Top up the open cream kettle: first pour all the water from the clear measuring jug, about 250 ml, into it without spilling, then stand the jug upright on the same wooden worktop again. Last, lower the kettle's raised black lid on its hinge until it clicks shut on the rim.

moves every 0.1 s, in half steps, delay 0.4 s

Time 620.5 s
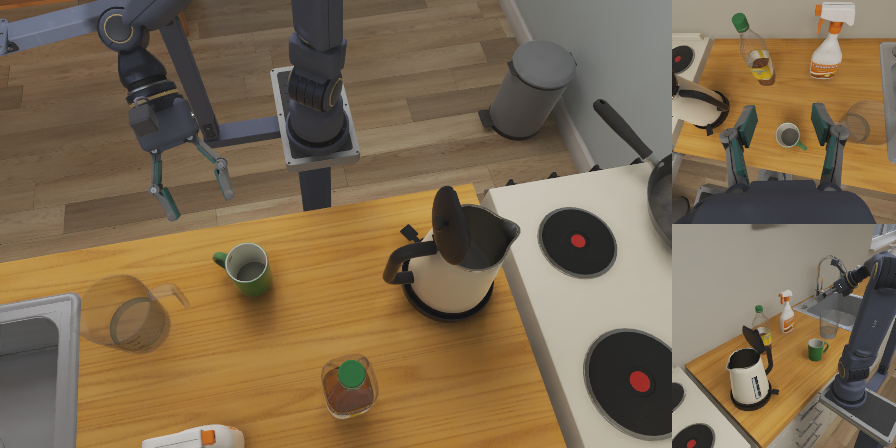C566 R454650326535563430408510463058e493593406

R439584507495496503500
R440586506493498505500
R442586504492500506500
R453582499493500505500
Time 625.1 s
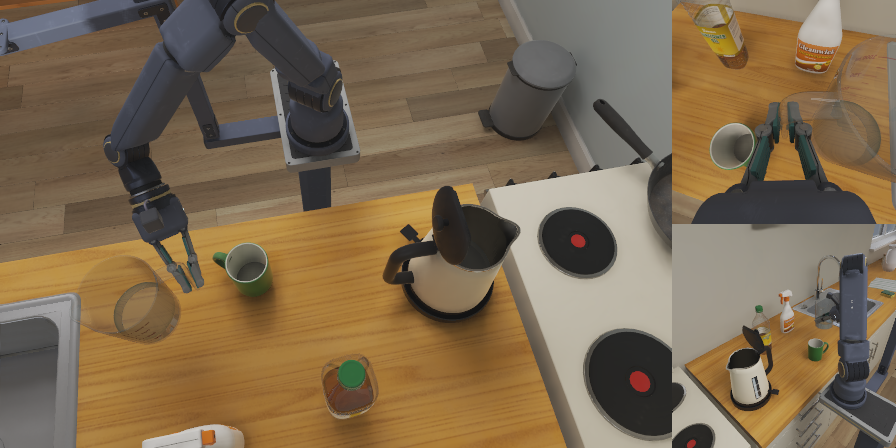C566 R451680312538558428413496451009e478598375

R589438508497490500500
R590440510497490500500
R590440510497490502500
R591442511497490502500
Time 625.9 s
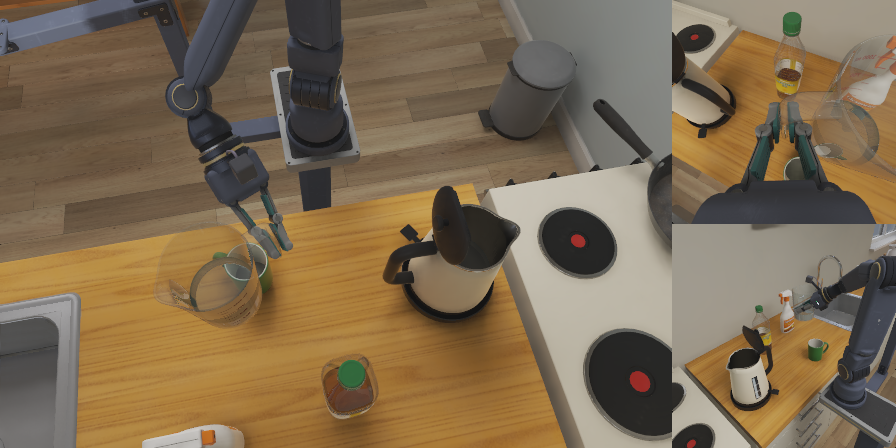C566 R488655315548558434421496439009e494593413

R589440515497492502500
R588440516497492502500
R587440519497492500500
R588440521497492500500
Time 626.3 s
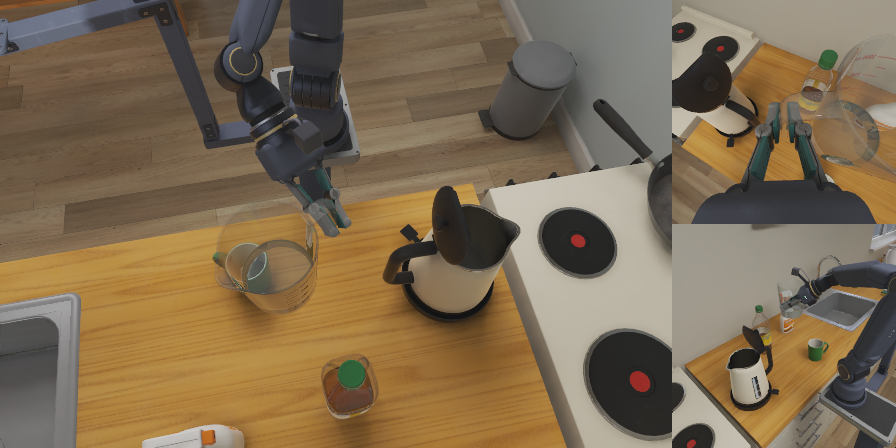C566 R508642318552558437424497435009e497596425

R588442524497492500500
R588446528497492500500
R589450532497492500500
R591456539499492498500
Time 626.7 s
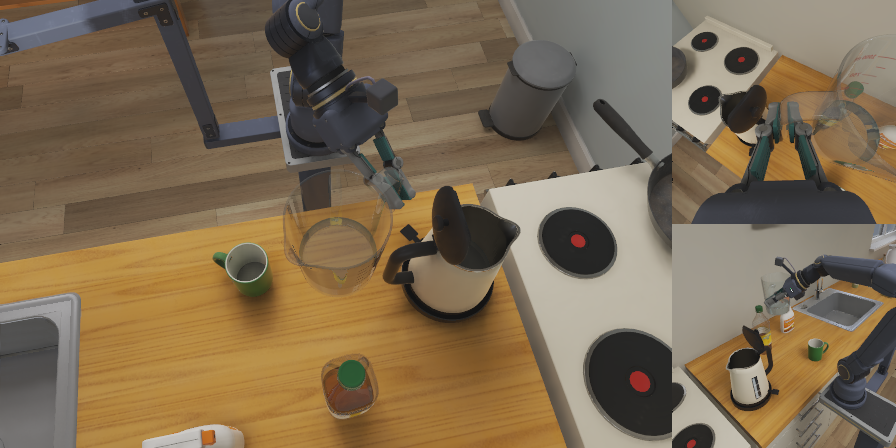C566 R528629323555558440428497431009e499599431

R590462544500490497500
R587472551502490496500
R584484560502490496500
R580500568505488497500
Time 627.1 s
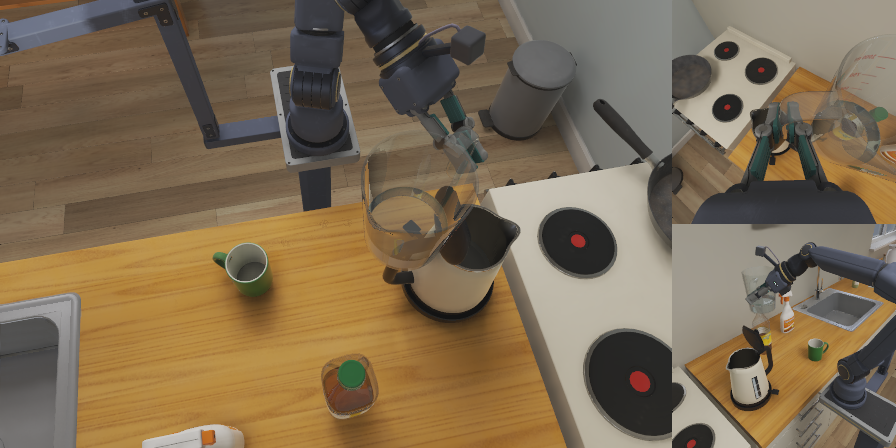C566 R548619330559558443432498427009e502600434

R575514574508488494500
R564530577510488490500
R555544578513486491500
R544556576516486488500
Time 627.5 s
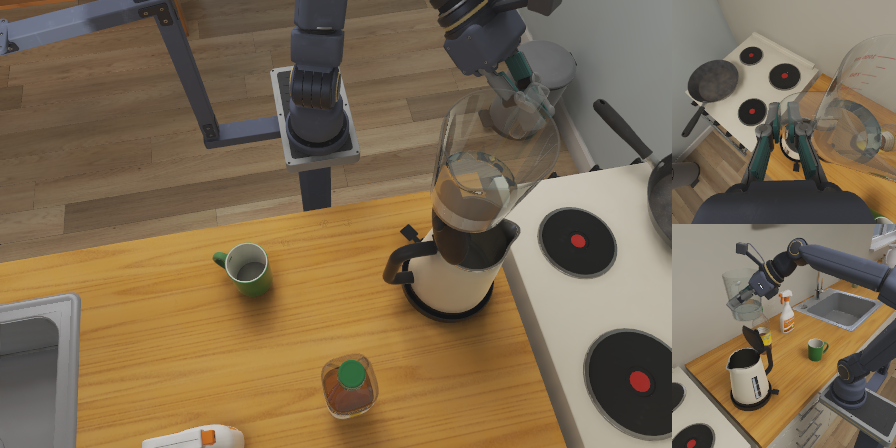C566 R567616343565558451438503422009e503602438

R535566573521486488500
R524576569524486488500
R516578560525486487500
R507570549525488487500
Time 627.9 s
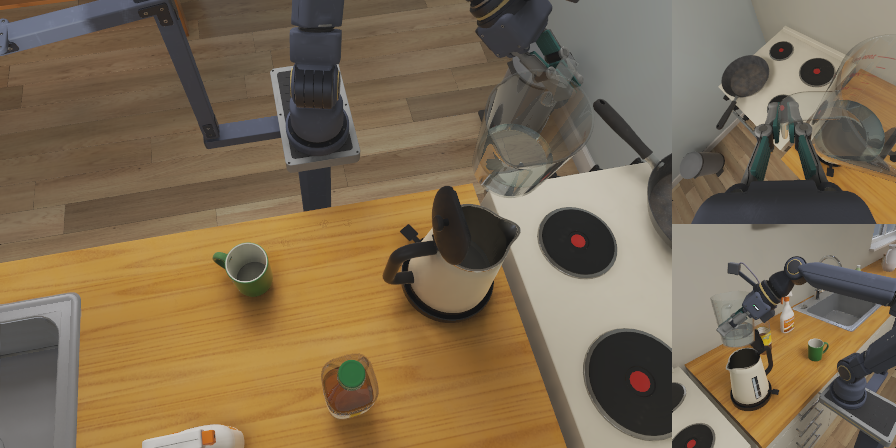C566 R580625360575556464447518417009e499605444

R502558538522490489500
R497542524517492493500e493492483
R498528514512496496500
R499514506
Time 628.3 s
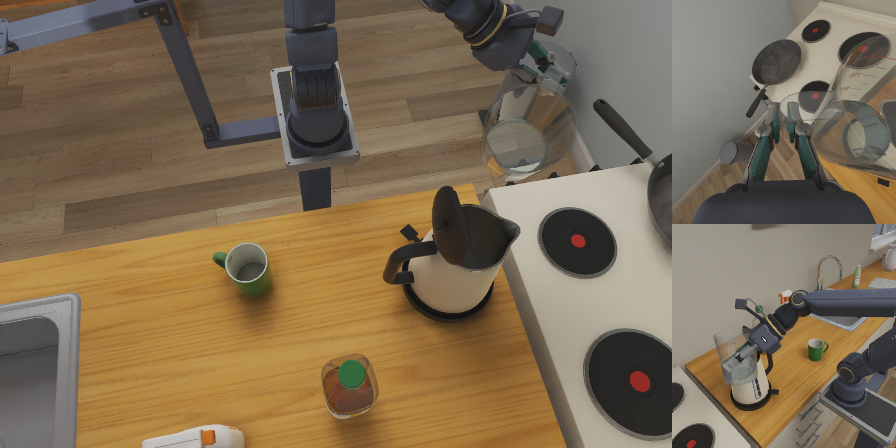C566 R584641373584552483459540418009e491604442

hold
hold
hold
R489504495502496499500
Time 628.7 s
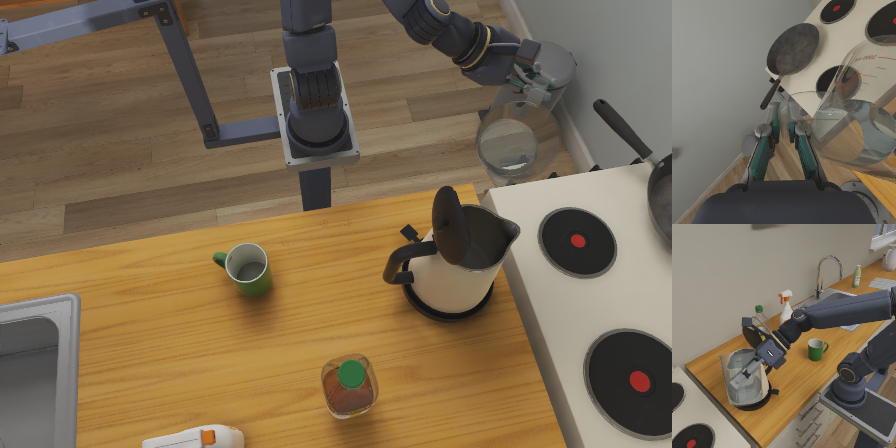C566 R584648377586550491464550421009e490602439

R481508491509492496500
R478504483518490494500
R478498476525492494500
R480490472530494494500
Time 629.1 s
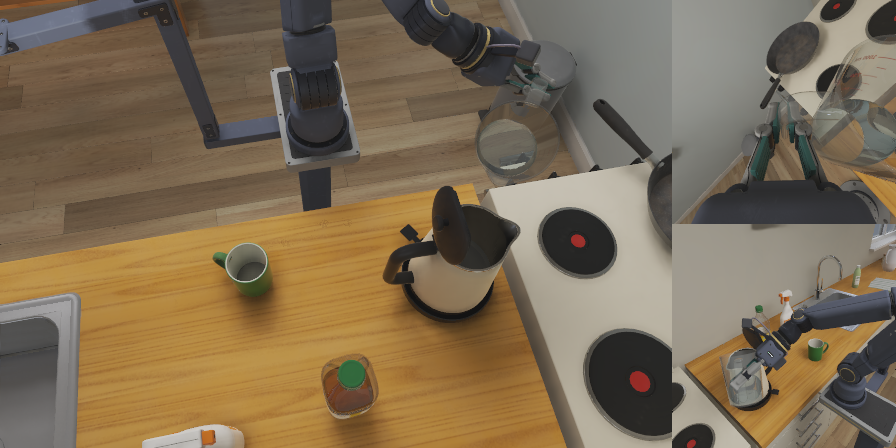C566 R583649377587549494466552421009e490602438

R486482470530498494500
R493478473527500493500
R495480479521500495500
R496484483515500497500
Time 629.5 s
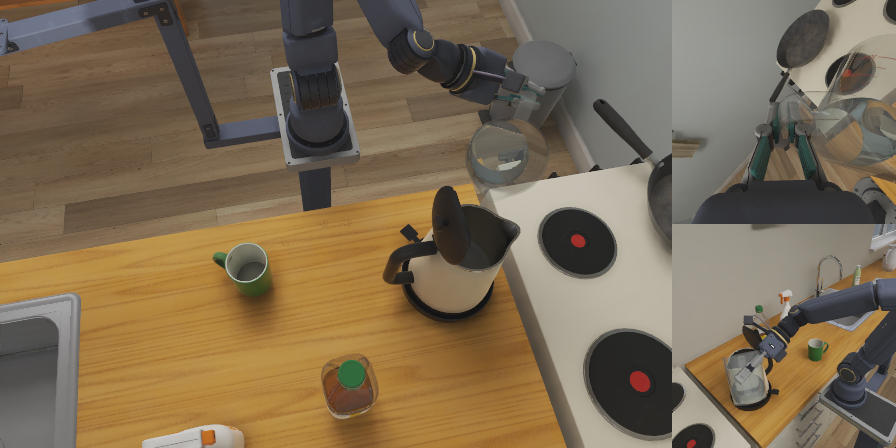C566 R579649372589545508472567431009e491597427

R497486485512500496500
R498488487512500496500
R498488487510502497500
R497488490510502497500
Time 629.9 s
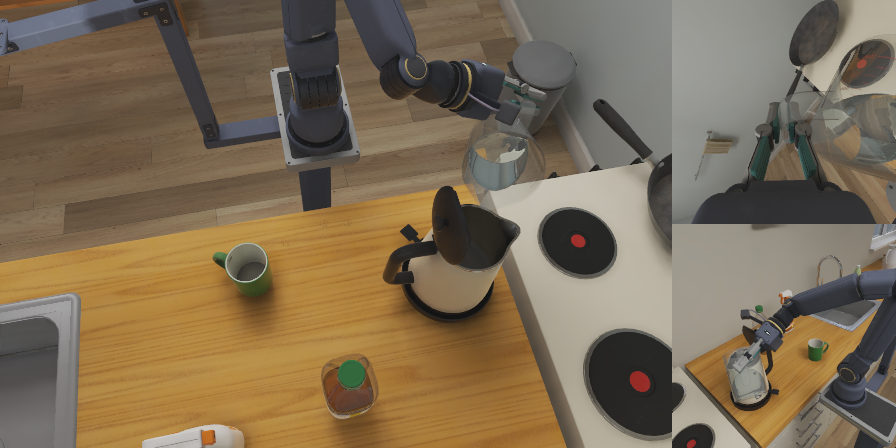C566 R577645367591539515475579444009e493595420

R497488490510500497500
R496488488509500496500
R496488488509500496500
R496486488510500497500
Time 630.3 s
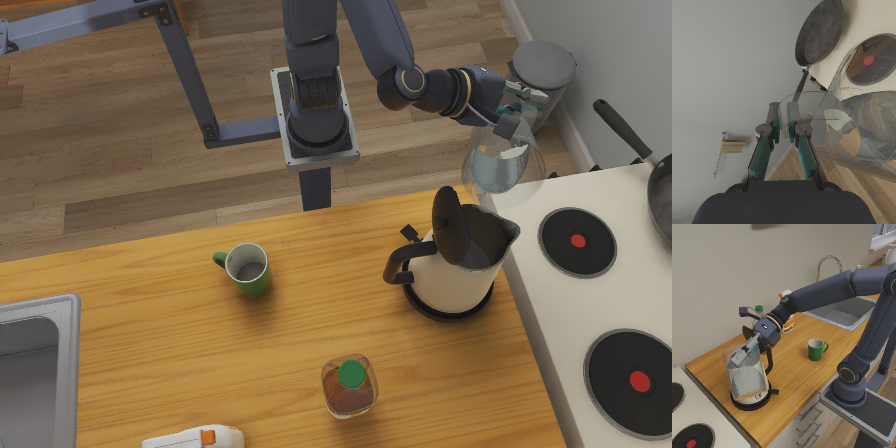C566 R577643365592536518477584451009e494594416

R496486488510500497500
R496488488509500496500
R495488486509500496500
R495488486510500497500
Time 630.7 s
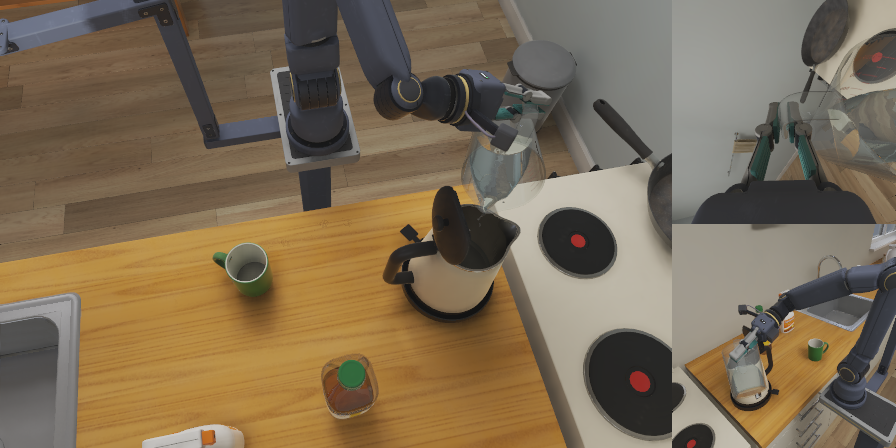C566 R576640362593531521479589459009e494593412

R495488486510500497500
R496488488509500496500
R498488487509500496500
R497490485510500497500
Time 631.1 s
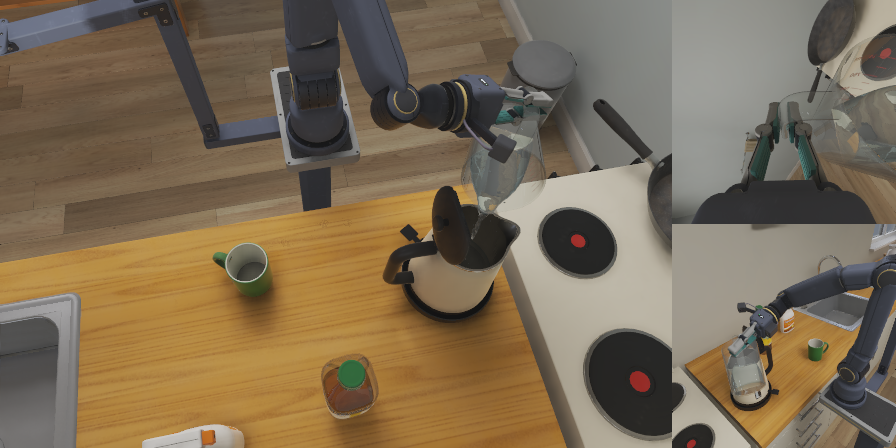C566 R575638359593527524482592466009e495593409

R495490486512500496500
R495490486511500495500
R497490485509500496500
R498490484510500497500
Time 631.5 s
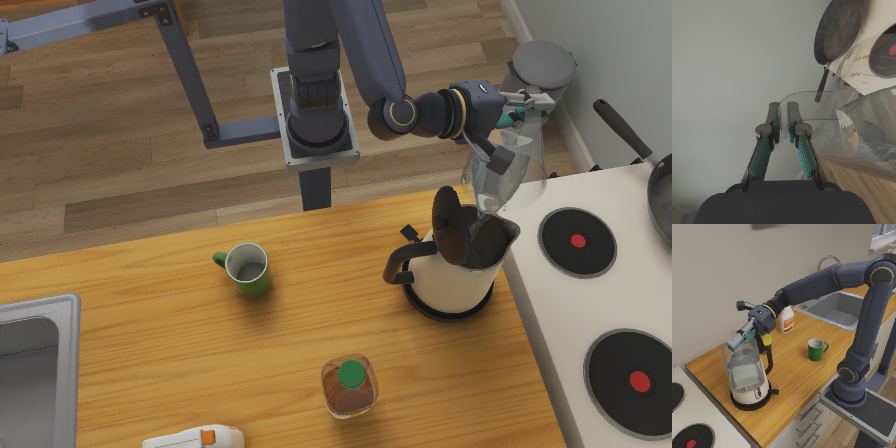C566 R574635356594523526484595473009e495593405

R497488485512500496500
R494488482514502495500
R495490479514502495500
R497488478517500496500
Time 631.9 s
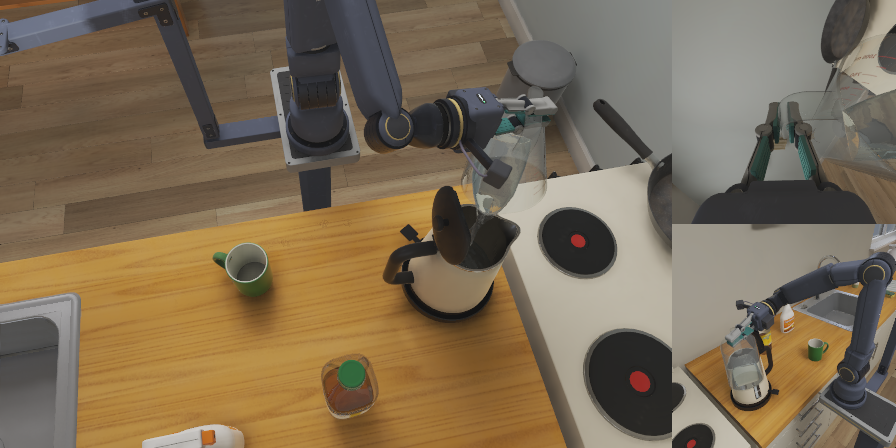C566 R574633353594518528487597481009e496592401

R497488475518500494500
R496488473517500493500
R496490473518500494500
R496492473518500494500
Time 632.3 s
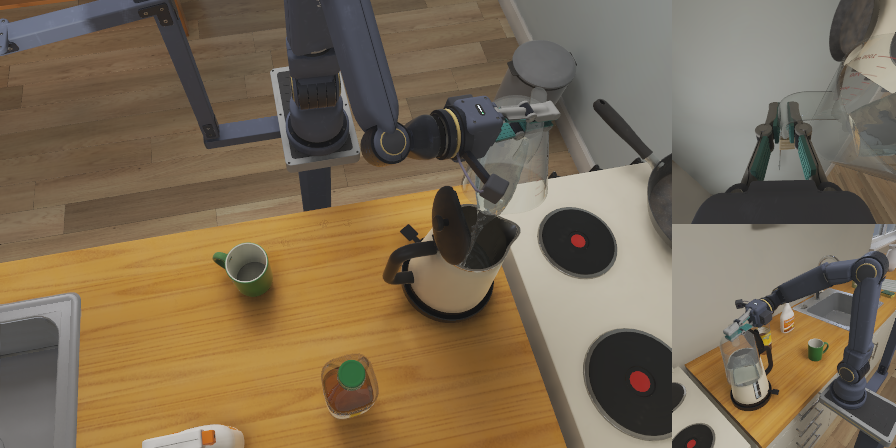C566 R573631348595512529490599493009e496593396

R495492472520500493500
R497492475515500494500
R497496482512500496500
R497498490
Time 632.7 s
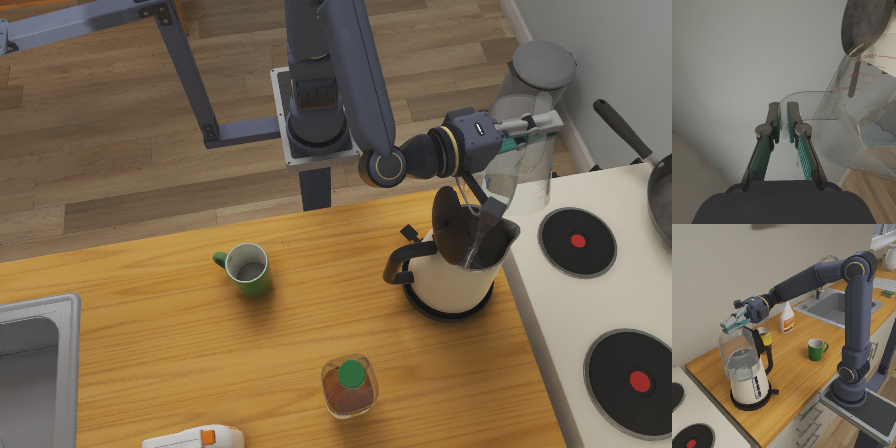C566 R572629343595503530495600506009e497593389

hold
hold
R501500502502500499500
hold
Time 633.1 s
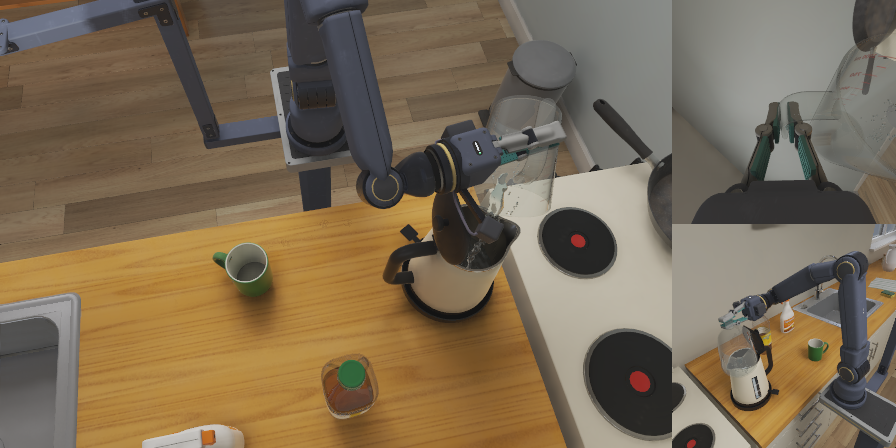C566 R571628338595498530498599516009e497594384

R500500500
hold
hold
hold
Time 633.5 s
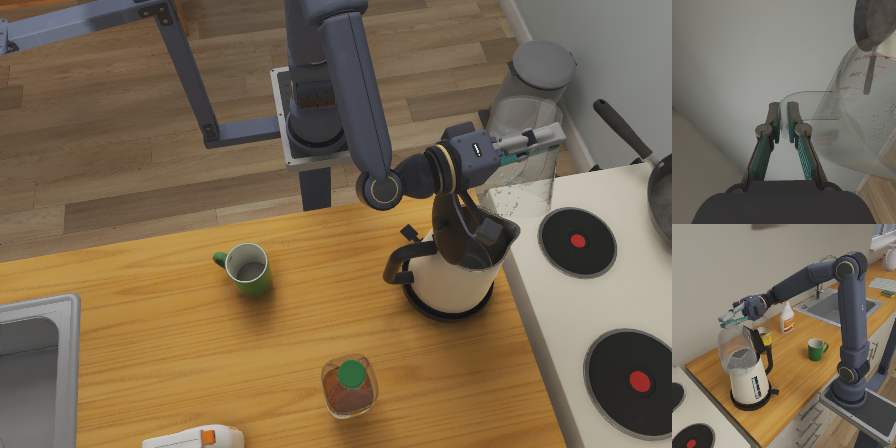C566 R571628338595497530498599516009e497594384

hold
hold
R504500509494500502500
R508502521486502505500
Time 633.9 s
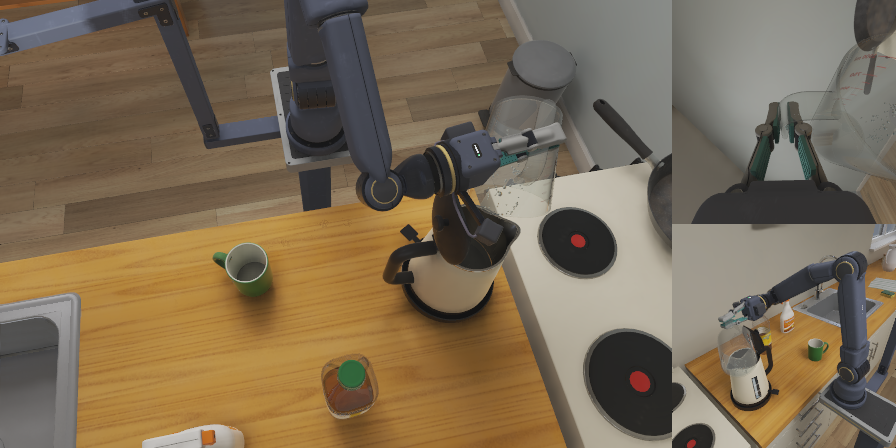C566 R571628338595497530498599516009e497594384

R512502531476502507500
R515498536470500509500
R517492534468498510500
R518484529466500511500
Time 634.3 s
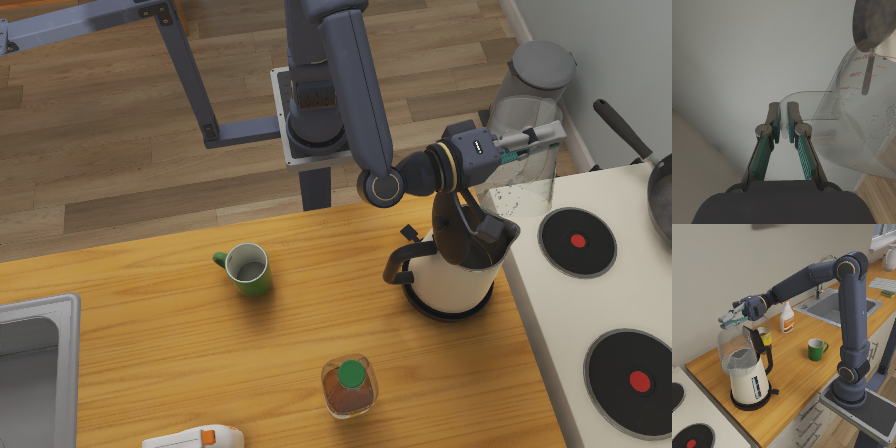C566 R572628340596500530497599511009e497594387

R517476520464502511500
R513470515464502511500
R510466507465504510500
R506462501465506510500
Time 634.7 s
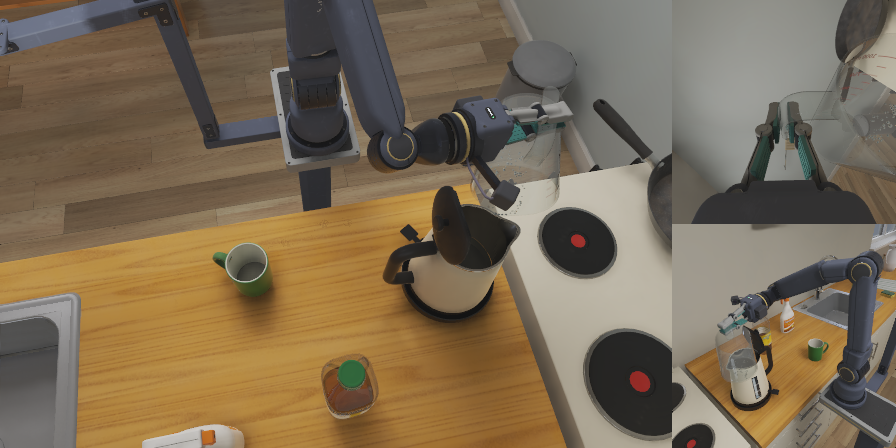C566 R576626348595515528489598486009e496593397

R500460493465506510500
R494458487466508511500
R483458483466508511500
R471460479466510511500
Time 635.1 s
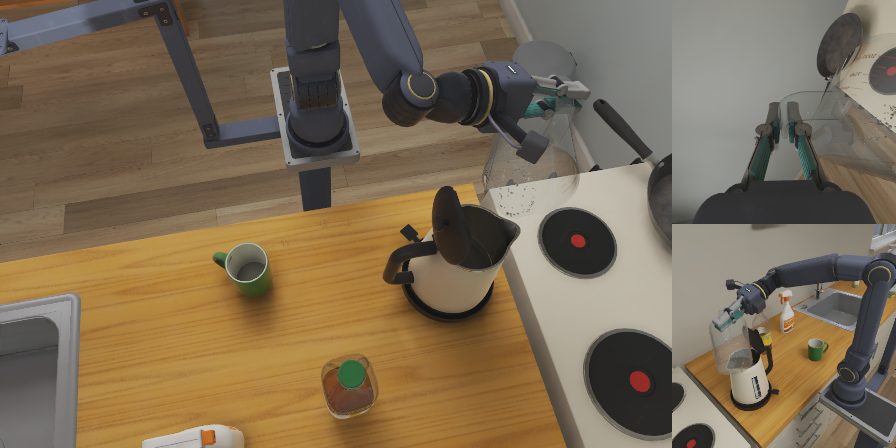C566 R578619349594529519480590460009e495593407

R454466476468510513500
R440472474466510514500
R423482471467510516500
R409492469469512515500
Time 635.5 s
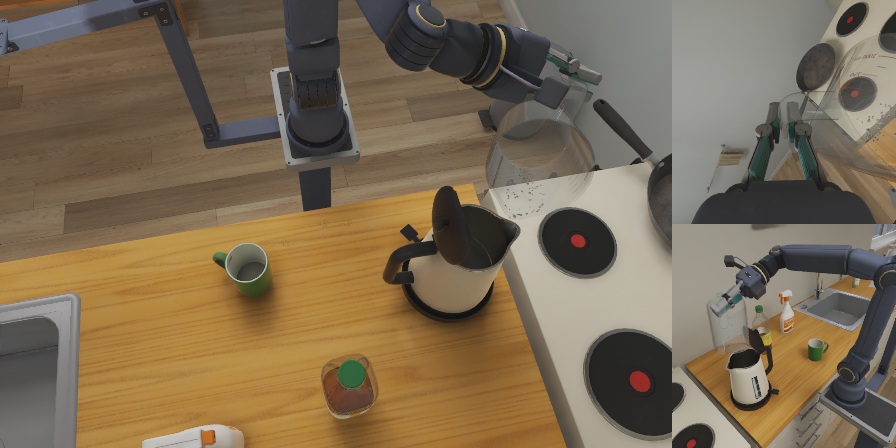C566 R573609345591542501467572439009e494593413

R399500468472512515500
R396510471474512516500
R394520472478510513500
R397528472480510514500
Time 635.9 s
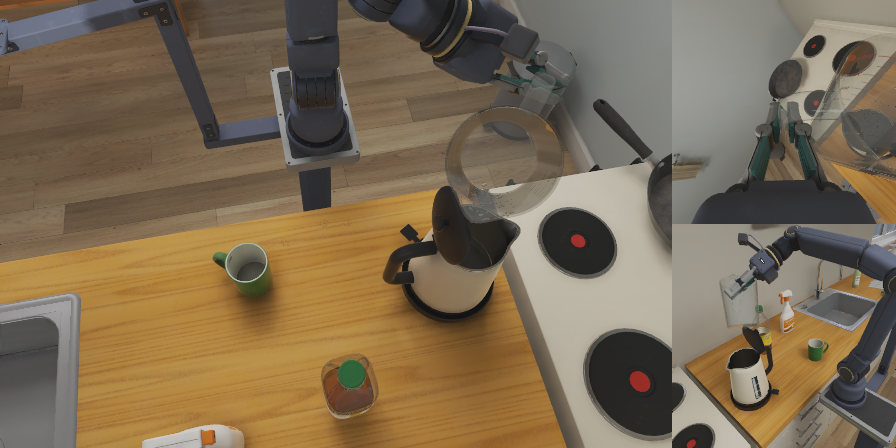C566 R558606340585550484456553428009e494595420

R400536473480512514500
R401542474480512514500
R404548475483512514500
R407554475486512515500
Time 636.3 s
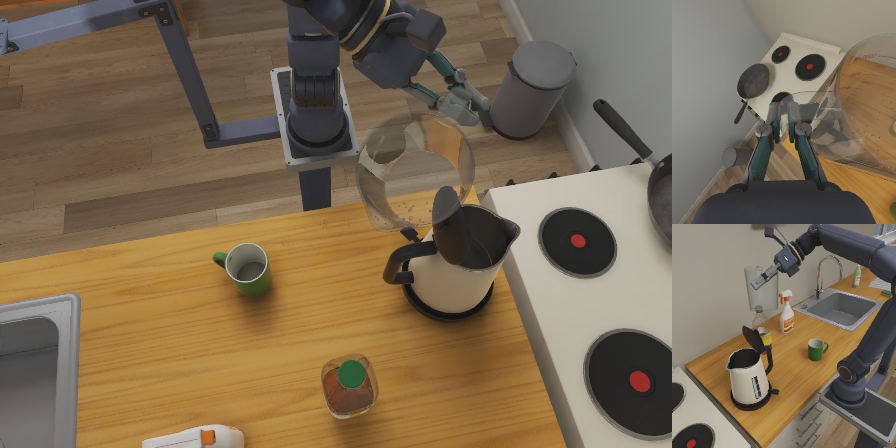C566 R535609333578554468445535424009e494596424

R409560476486514515500
R412564476488514514500
R416566478489514513500
R416568478491514511500
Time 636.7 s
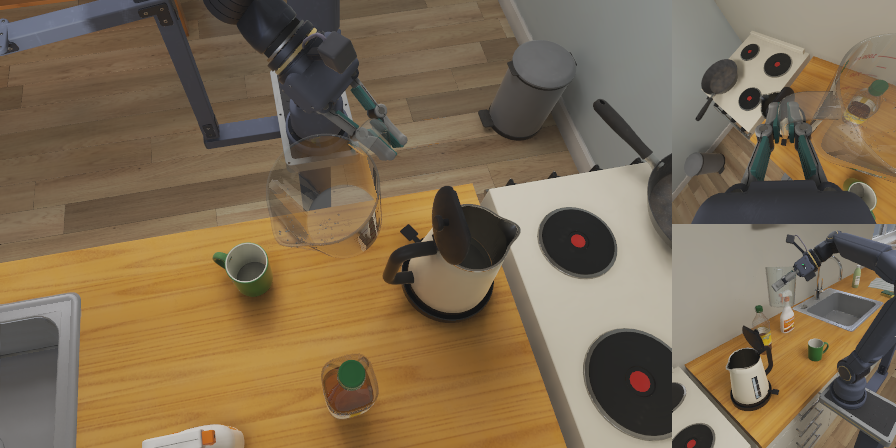C566 R513620328569556454435519426009e494596425

R417570480491512511500
R418570482493512510500
R418572482494514509500
R420574481496514508500
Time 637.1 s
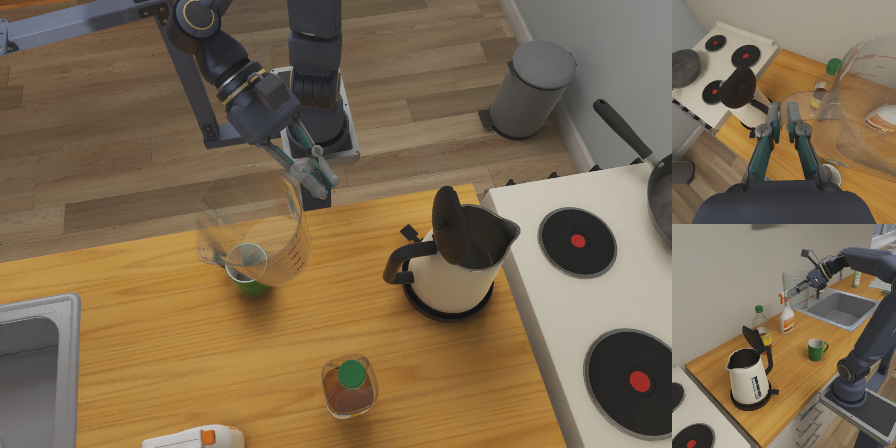C566 R494634323559557443427507432009e494595422

R421574482497514507500
R422574484498514504500
R425574484498514504500
R424576483500514503500
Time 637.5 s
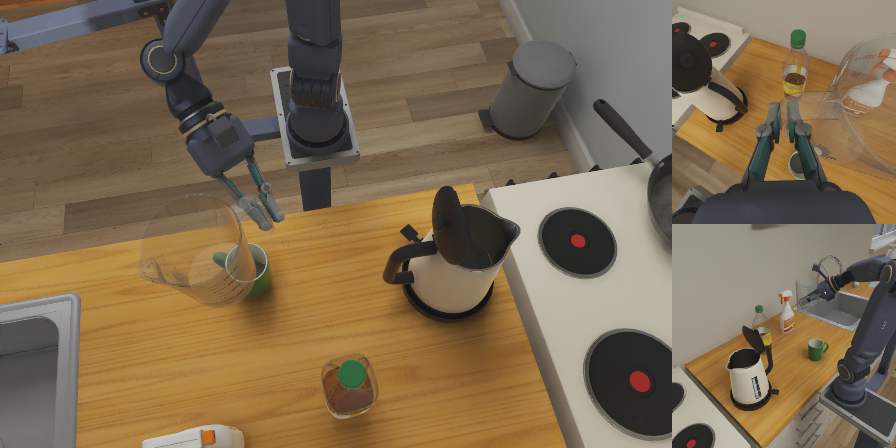C566 R474652318549557434420499440009e492593411

R424578483501514502500
R427578483501514502500
R431582485500512503500
R434586486500510503500
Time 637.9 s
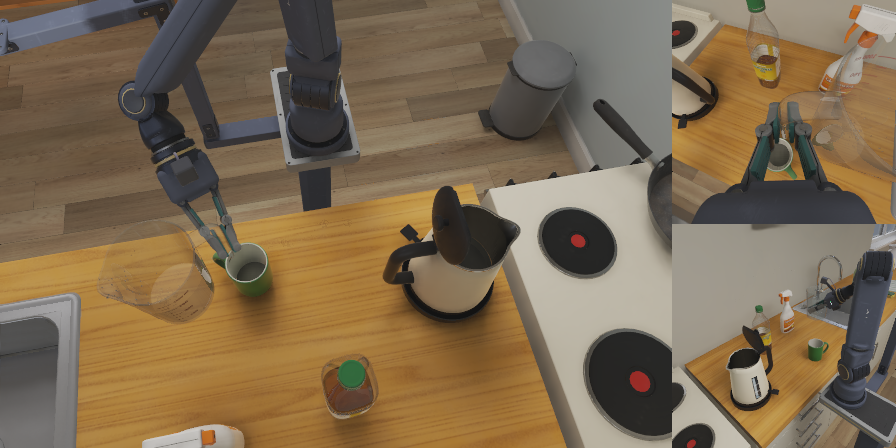C566 R459667315542557429415497447009e487593390

R441588486501510502500
R450588489501508502500
R464582491500506500500
R477572495
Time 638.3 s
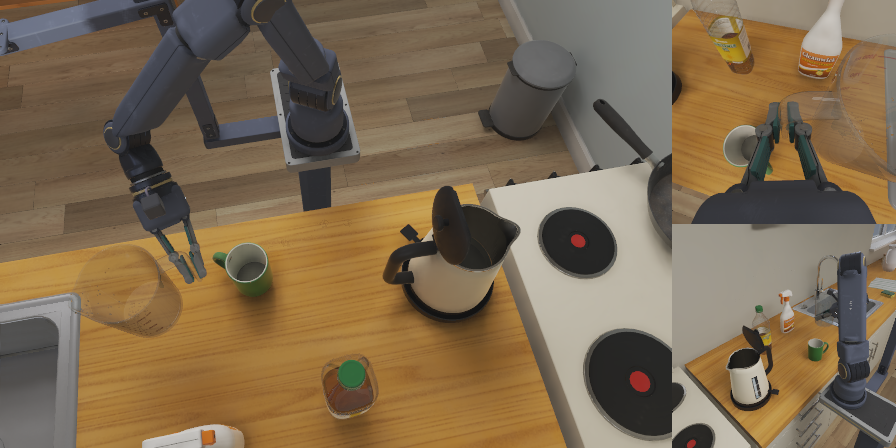C566 R444685312536557426411497455009e476602368

R488552496501502502500
R494534499
R497522500
R500516500
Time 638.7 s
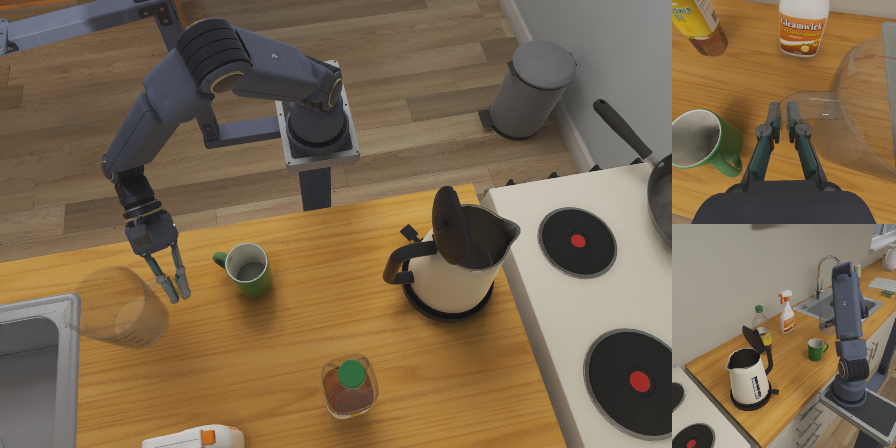C566 R435705310533557425409498459009e464614355

R500508500
hold
hold
R500500500500500500500
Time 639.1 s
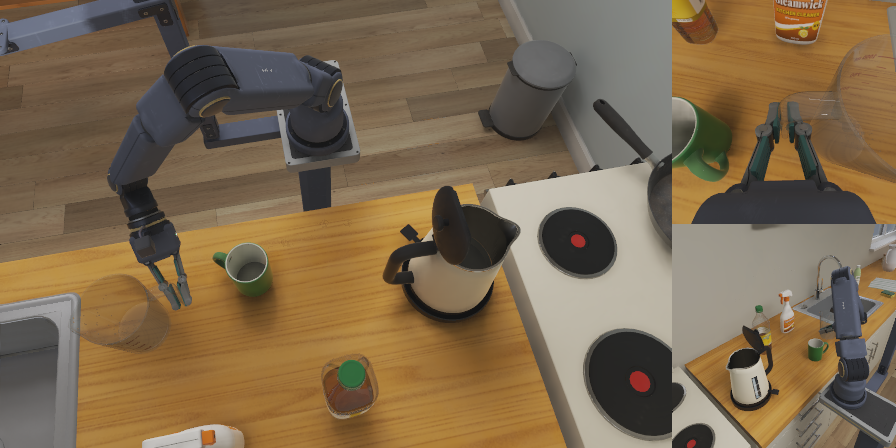C566 R434709310532557425409497459009e462618352

hold
hold
hold
R500500500500500500528
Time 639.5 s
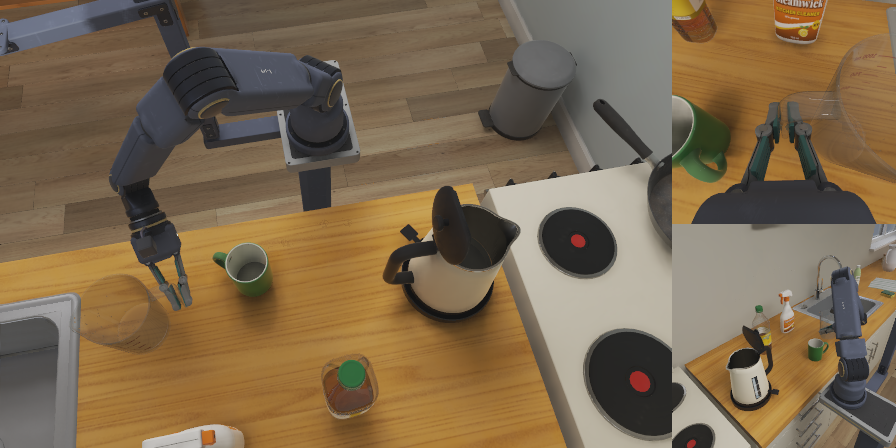C566 R434710310532557424409496459009e461618352

hold
hold
hold
hold
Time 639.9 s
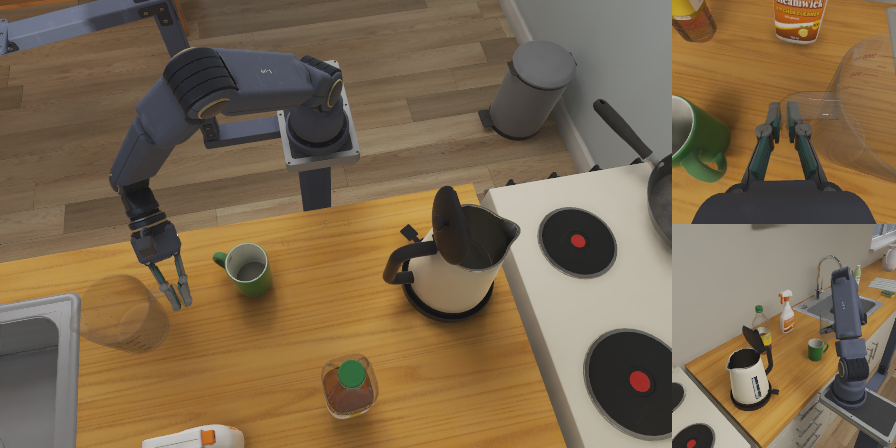C566 R434710310532557424409496459009e461618352

hold
hold
hold
hold
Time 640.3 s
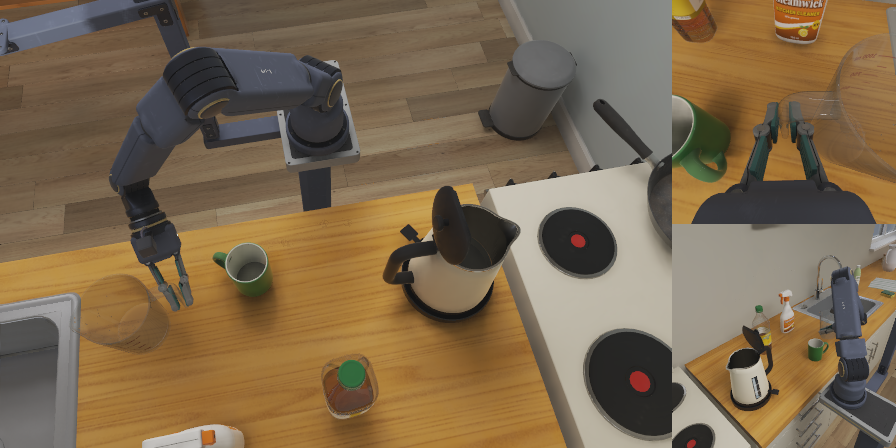C566 R434710310532557424409496459020e461618352

hold
hold
hold
R495490513
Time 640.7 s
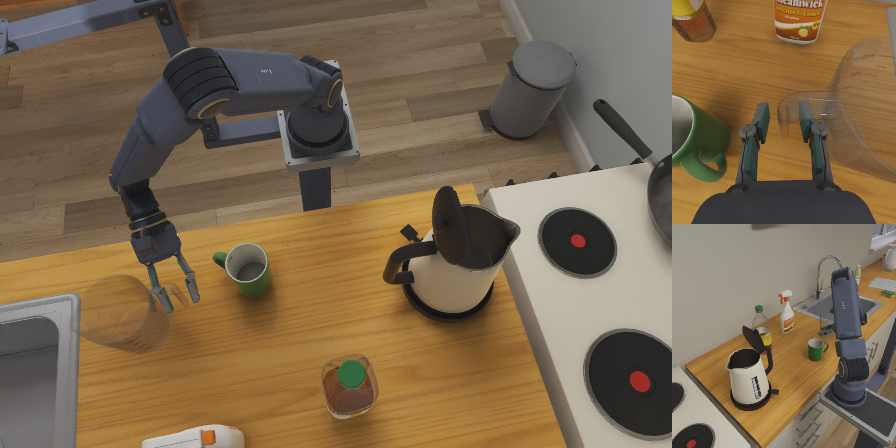C566 R434710310532557424409496459037e461618352

R488478531
R483462552499496498500
R486450566497490495500
R501450563493478490500
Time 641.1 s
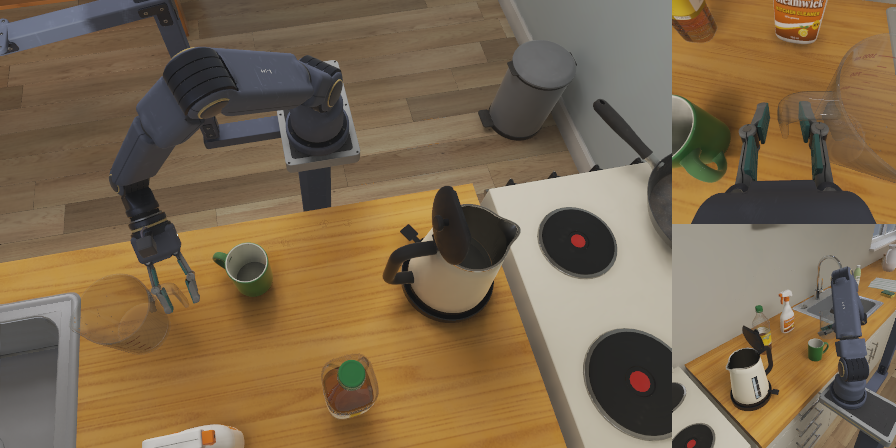C566 R434709311532557424409496459037e461617353

R521454551492470489500
R544454535492466489500
R561454523492464489500
R579452511493466490500
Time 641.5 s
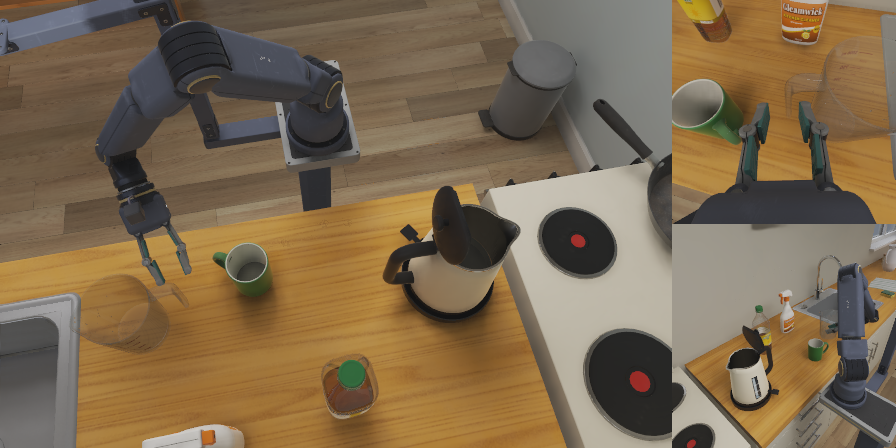C566 R432699324540554426412498452037e459613360

R592452501494468492500
R599452494497470492500
R599454491498472494500
R598456489497474495500
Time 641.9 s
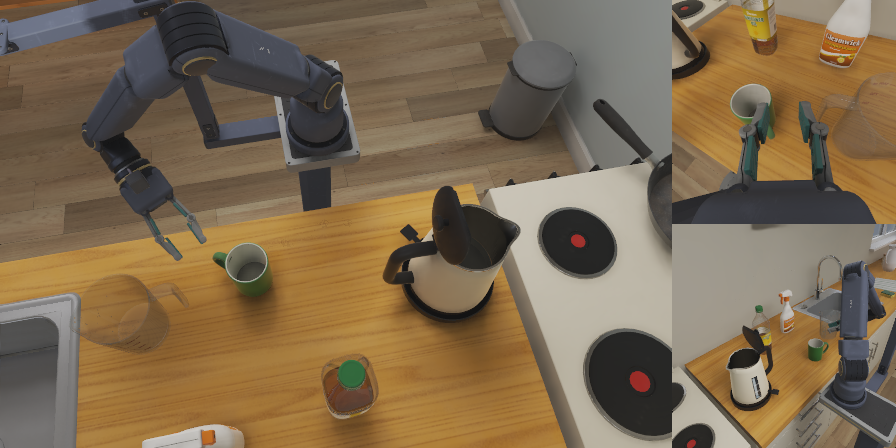C566 R444689329561546436427501432037e462609364

R598456489498474497500
R598456489498474497500
R599456491498474497500
R596456491499472498500
